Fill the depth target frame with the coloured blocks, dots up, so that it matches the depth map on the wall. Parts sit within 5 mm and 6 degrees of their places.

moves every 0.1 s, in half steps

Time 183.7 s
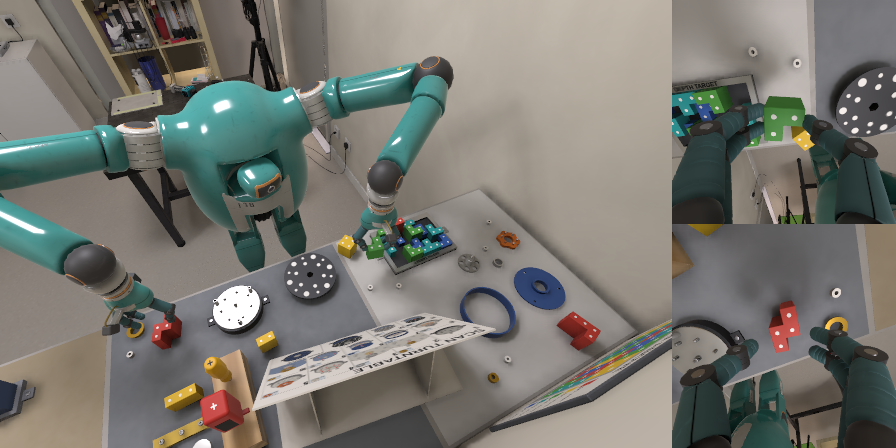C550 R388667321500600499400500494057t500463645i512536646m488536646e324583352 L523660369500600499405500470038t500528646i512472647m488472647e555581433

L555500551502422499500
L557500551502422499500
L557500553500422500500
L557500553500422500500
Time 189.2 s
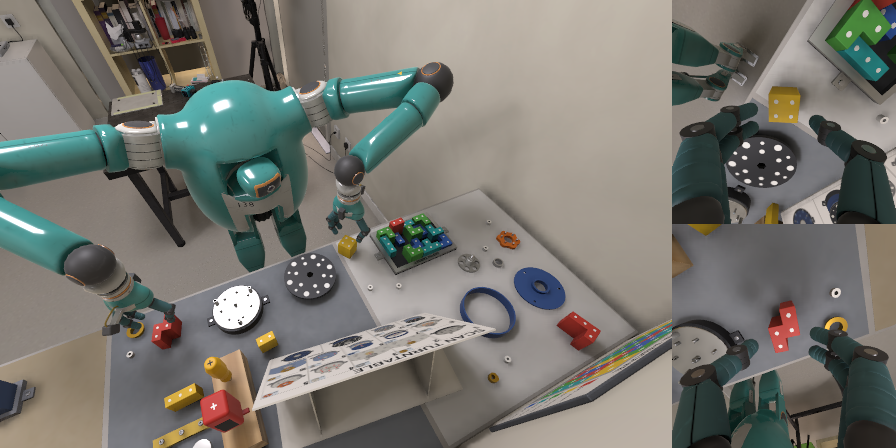C550 R388667321500600499400500494057t500463645i512536646m488536646e324582352 L504671385501600500584499446056t500537646i512463647m488463647e556584431

L497512499
L502506499
hold
hold
hold
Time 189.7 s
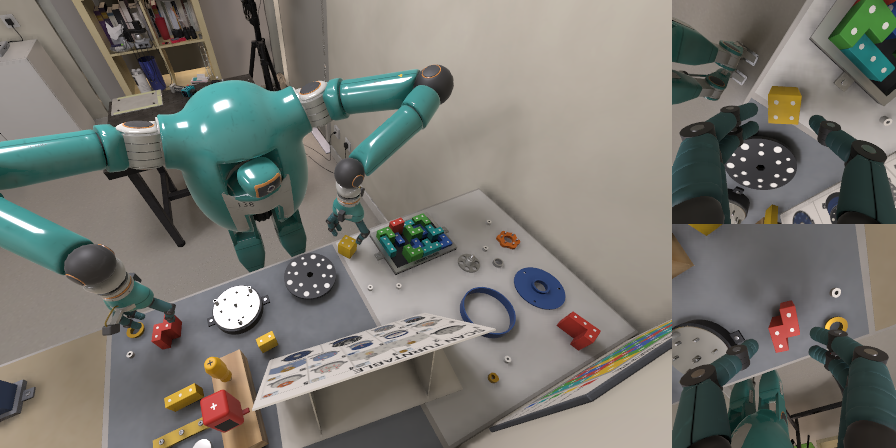C550 R388667321500600499400500494057t500463645i512536646m488536646e324582352 L504672385501600499584499446056t500537646i512463647m488463647e556585430

L501518502t500498500i500502500m500502500
L501536502t500494499i500504499m500504499
L501538502t500498500i500501500m500502500
L502528499i500501500
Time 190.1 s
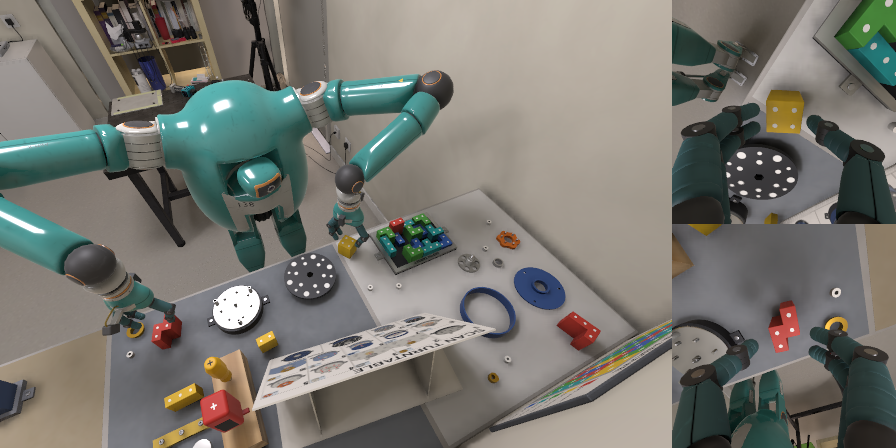C550 R388667321500600499400500494057t500463645i512536646m488536646e324583352 L504678385501600500584499446050t500533645i512466646m488466646e557588428

L502516499t500502500
L500510500
Lt500501500
hold
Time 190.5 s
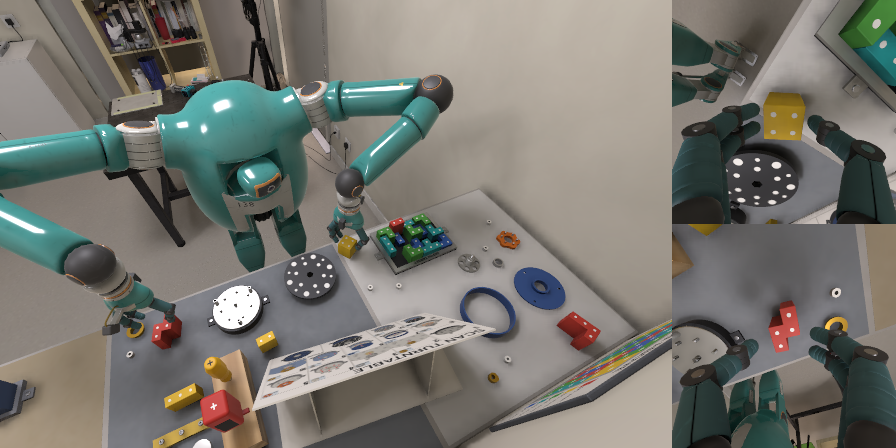C550 R388667321500600499400500494057t500463645i512536646m488536646e324582352 L505681385501600499584499446053t500535645i512466646m488465647e557590428

hold
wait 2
L499504498t500495500i500505500m500505500
L499506498
L497504499t500495500i500505500m500505500
